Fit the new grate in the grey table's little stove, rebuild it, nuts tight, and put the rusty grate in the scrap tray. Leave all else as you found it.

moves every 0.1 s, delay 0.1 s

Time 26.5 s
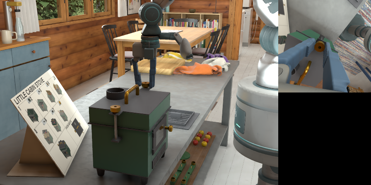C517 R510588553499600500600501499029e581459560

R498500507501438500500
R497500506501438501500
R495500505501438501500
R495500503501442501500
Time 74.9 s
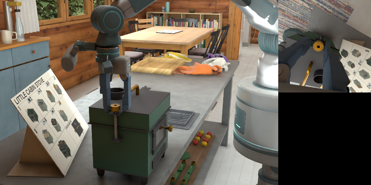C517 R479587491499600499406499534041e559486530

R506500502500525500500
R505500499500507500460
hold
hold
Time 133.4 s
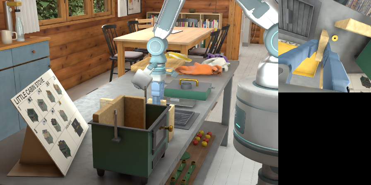C517 R519622598499600500465500406019e563474585

R501503499500500500517
hold
hold
hold
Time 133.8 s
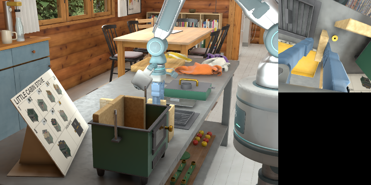C517 R519623598499600500465500406037e563475585

R501495499
R500486497
R499471495
R498454493
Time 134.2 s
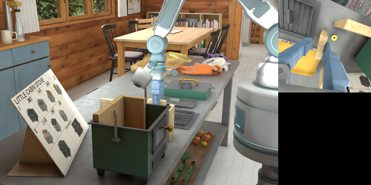C517 R519619597499600500465500406036e564473585

R495441485
R488434471
R481437455
R476443444
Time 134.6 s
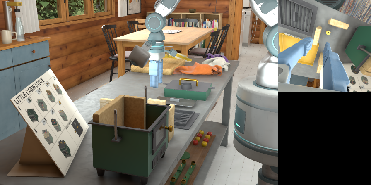C517 R516595589499600500465500406037e578462578

R473458438
R472475436
R473490436
R473498438
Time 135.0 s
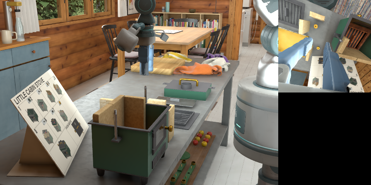C517 R504579565499600501465501406036e582458566

R477506446
R483516458
R490525474499500501500
R496531489
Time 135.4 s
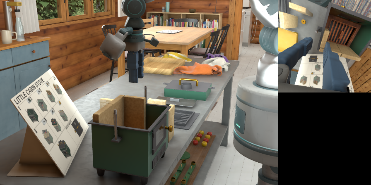C517 R496582545500600501465501406036e574463557

R500528498
R501519501
R500509500
hold
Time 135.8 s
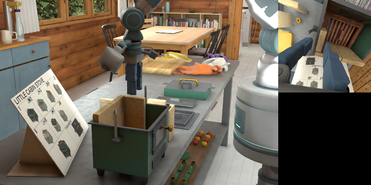C517 R495592544499600500465500406036e569468555

hold
hold
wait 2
R501515501
R502529502
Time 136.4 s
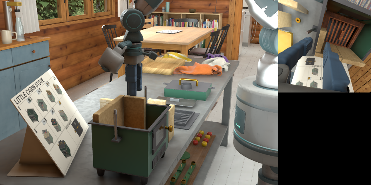C517 R495592543499600500465500406036e569468555

R502529503
R502516504500500500464
R503505503
hold
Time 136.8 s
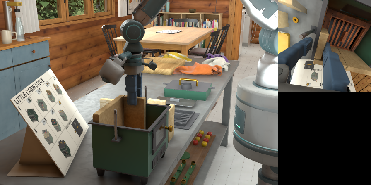C517 R495602545499600500465500406032e564472555

hold
R501499501
R501490501
R501478501
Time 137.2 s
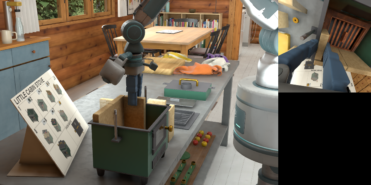C517 R495602545499600500465500406019e564472555

R500457500
R501441500
R500432500
R501435501
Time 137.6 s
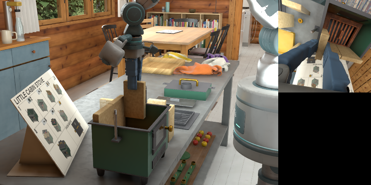C517 R495583545499600500465500406019e571466556

R500449501
R500466501
R500484500
R501494500
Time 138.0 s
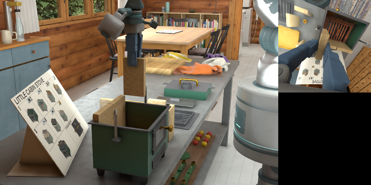C517 R495565545499600500465500406019e580460558

hold
hold
hold
R501490501
R501481503500501500500
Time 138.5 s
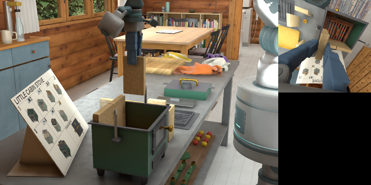C517 R495565545499600500465500406019e581459558

R499470512500506501500
R497468524500513500500
R493476541500522500500
R491493555500529500500
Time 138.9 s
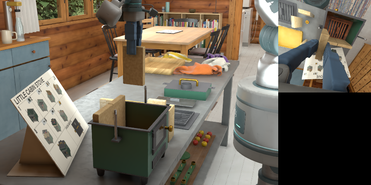C517 R495555549499600500457500410019e584457560

R490515564500533500500
R490532565500534500500
R491550557501531500500
R494560546501525501500
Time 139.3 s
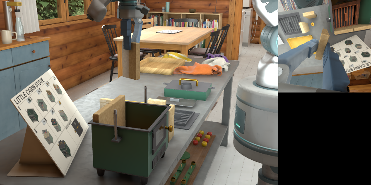C517 R490558572499600499423499436019e580460568

R497566529501516501500
R500566514501508500500
R501567503
R501567500
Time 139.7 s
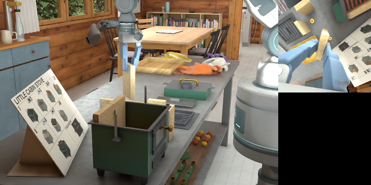C517 R488583586498600500409498458019e569468575

R502566499
R502563499
R502552499
R502538499
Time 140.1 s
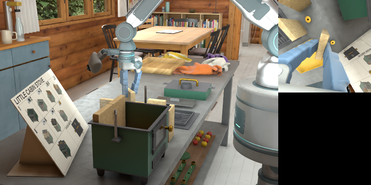C517 R488610587499600500409499458019e557479577

R502523499
R502513499
R501506499
hold
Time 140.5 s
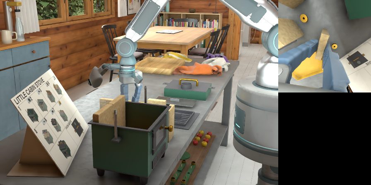C517 R489622586499600500409499458019e552486577

R501501499
hold
hold
R501502499500500501517
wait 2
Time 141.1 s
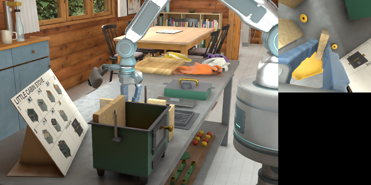C517 R489622586499600500409499458020e551486577

hold
hold
hold
R500495500
R498487499
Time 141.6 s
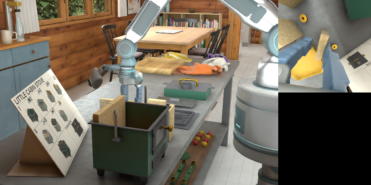C517 R489622586498600500409499458036e551486577

R497471496500498500500
R498453491500493500500
R497440479500482500500
R495437463500466500500
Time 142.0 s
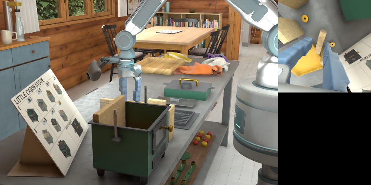C517 R487611585498600500411499455036e556480576

R492447449501453499500
R491463440501445499500
R491480437500441499500
R491492436500440499500
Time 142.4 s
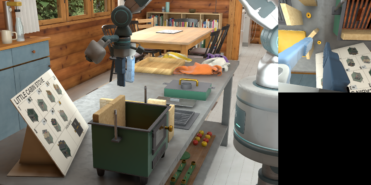C517 R484590567498600501450500413036e564471566

R491499436500440499500
R491502436500440500500
R491502437499441500500
R491501438499441500500
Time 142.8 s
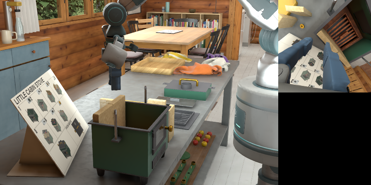C517 R480587541498600501532502405036e562474554

R491501443500446500500
R494501453500456500500
R496504469499470500500
R498509485499484500500
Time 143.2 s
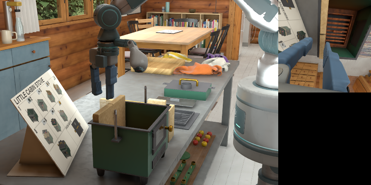C517 R476588518498600501588502452036e558480543

R500512496
R501510500
R501506501
hold
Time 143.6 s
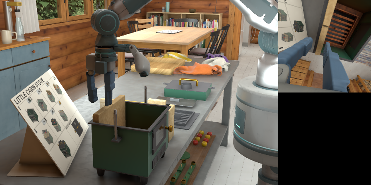C517 R475591514499600500594501465036e556483541

hold
hold
R502516502
R502530502
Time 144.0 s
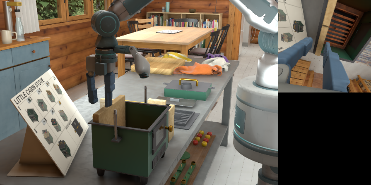C517 R475592514498600500594502465036e556484541

R500531502
R497516502500500500464
R498505502
hold
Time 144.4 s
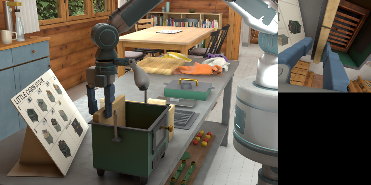C517 R474602514499600500594501465036e553488540

hold
hold
hold
R501499501
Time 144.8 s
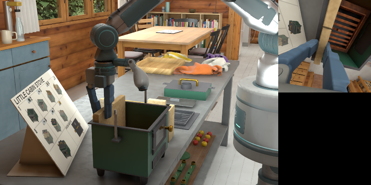C517 R474602514499600500594501465019e553489540

R501491501
R501478501
R501456500
R501438501
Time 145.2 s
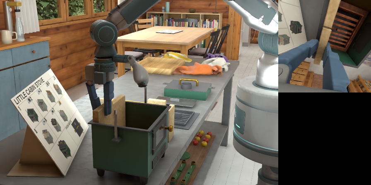C517 R474597514499600500594501465019e554487540

R501430501
R501433501
R501448500
R500464500
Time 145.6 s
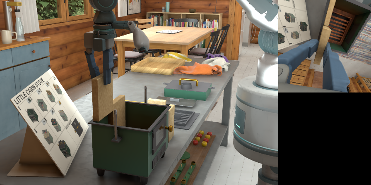C517 R474571514499600500594501465019e561478542

R501482501
hold
hold
hold
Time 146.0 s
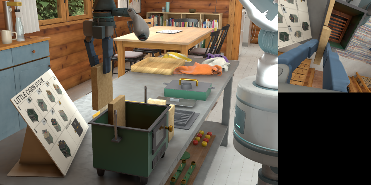C517 R474565514499600500594501465019e563476543

R501498501
R500495505500498501500
R499488513500495501500
R496485528500490500500
R494488545500484500500
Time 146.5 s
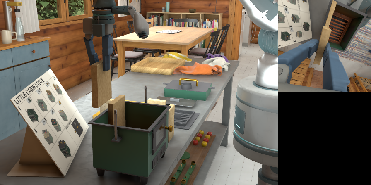C517 R474562517499600500595502469019e563475544

R491499558500480500500
R490508563500477501500
R490522564501476500500
R490539565501476500500
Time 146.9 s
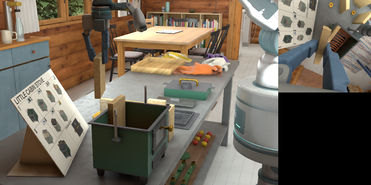C517 R470563540498600499600502498019e562474553

R490554565501477500500
R491561563501477501500
R493563555501480501500
R495564541501485500500
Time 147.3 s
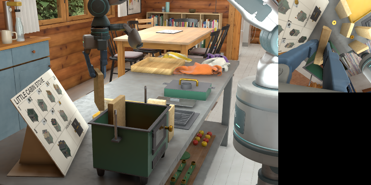C517 R466585565499600500595501531019e555480564

R497564525501491500500
R499563510501495501500
R501555502
R502543499
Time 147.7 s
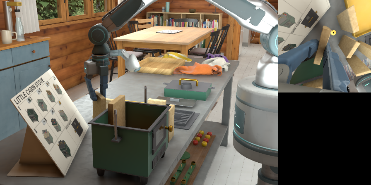C517 R464611575499600500591501542019e546492570

R501528499
R501517499
R501508499
hold
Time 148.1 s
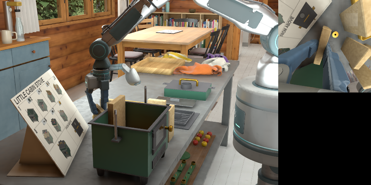C517 R464622575498600501591501542019e542500570

hold
R501503499500500500516
hold
hold
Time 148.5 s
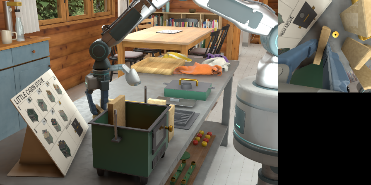C517 R464622575499600500591501542029e541500571

R501500500
R501498500
R503491501
R504481502
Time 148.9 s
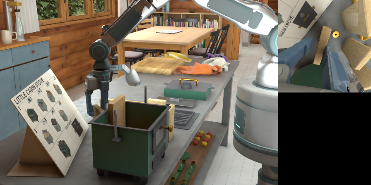C517 R464622574499600500591501542036e541501570

R504464501500501500500
R504449498500502500500
R508440487500508500500
R515440475500515500500
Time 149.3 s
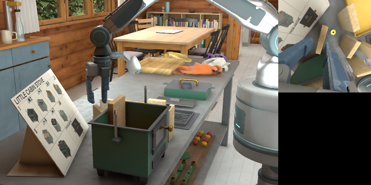C517 R466606574498600500592502540036e546492570

R523452460500525499500
R530466450500532499500
R533484444499536499500
R532494445499535500500
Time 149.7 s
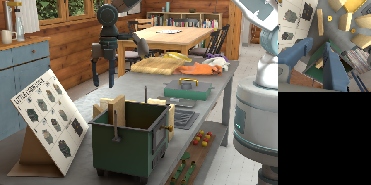C517 R475588558498600501600502504036e557478563

R527501454499530499500
R521502466499522499500
R512507482499512499500
R506512493499505500500
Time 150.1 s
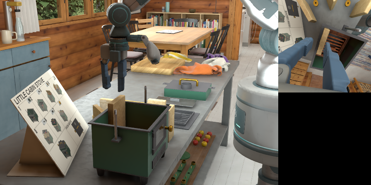C517 R484588540498600501594502467036e564472554

R502513500
R501509500
hold
hold
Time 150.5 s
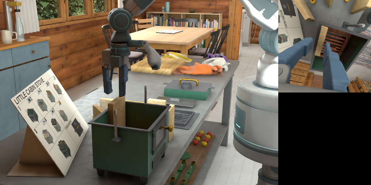C517 R485592539498600500594502465036e563473553

R501500501
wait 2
R501516501
R501529501
R499530502
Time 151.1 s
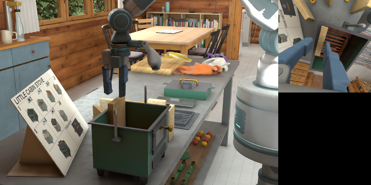C517 R484593539498600500594502465036e562474553

R497516502
R499506502
hold
hold
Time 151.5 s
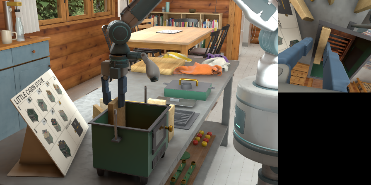C517 R484602540499600500594501465036e558478553

R501500501500500500464
hold
hold
hold
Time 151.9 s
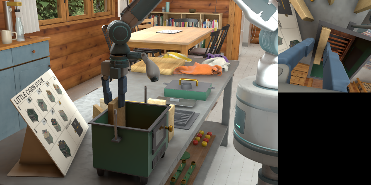C517 R484602540499600500594501465022e558478553

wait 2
R501499501
R501493501
R501482500
R500464500
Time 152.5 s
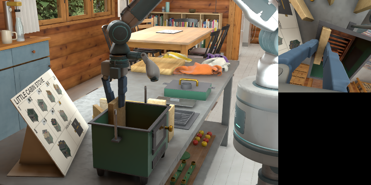C517 R484601540499600500594501465019e558478553

R500448500
R501442501
R501444501
R501458501
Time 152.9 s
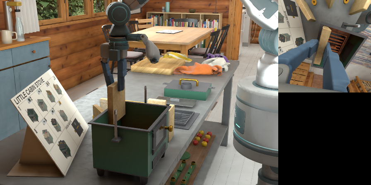C517 R484584540499600500594501465019e565471554

R500472501
R500487501
hold
hold
